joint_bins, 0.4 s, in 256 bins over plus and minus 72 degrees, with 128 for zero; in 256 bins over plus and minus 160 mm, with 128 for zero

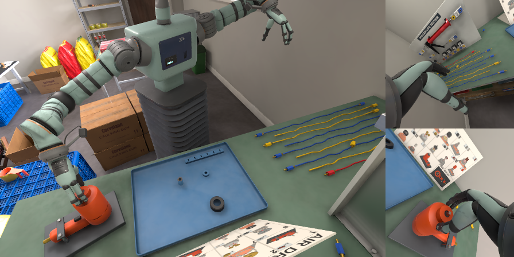R joints -13 67 35 97 90 -82 30, 379 -611 158, 0 0 -100, 96 -27 0, 47, tips 13 10 105, 20 69 106, 6 69 106. L joints 92 85 -55 124 114 -102 94, 455 233 362, 0 0 -100, -100 0 0, 81, tips 13 10 103, 18 -89 104, 3 -90 105. Torso joints 252. Base. Camera 845 -544 609, -61 47 -64, 67 73 -10

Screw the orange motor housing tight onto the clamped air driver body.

154 133 119 87 188 89 41 150 128 128 128 128 128 128 128 128 128 128 128 128 128 128 128 128 255 128 128 128 128 128 128 128 128 128 128 128 128 128
